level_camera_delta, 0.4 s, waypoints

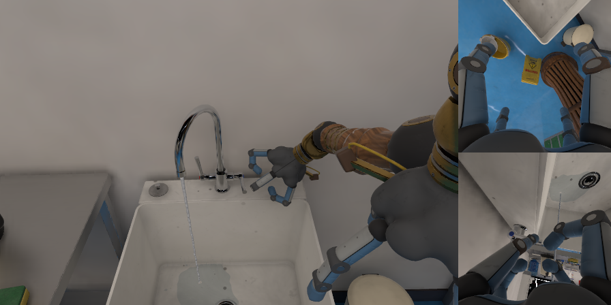R 55 715 781, -67 73 14, -52 -33 -79, 15, tips 0 0 179, 34 0 132, 0 34 132, -34 0 132. L 201 385 228, 0 100 0, 1 0 100, 195, tips 0 110 179, 110 0 179, 0 -110 179, -110 0 179. Camera 1641, -3 60 80, 100 4 0

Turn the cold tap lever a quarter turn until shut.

R468526501500500500500t500500500i500500500m500500500r500500500 L500500500
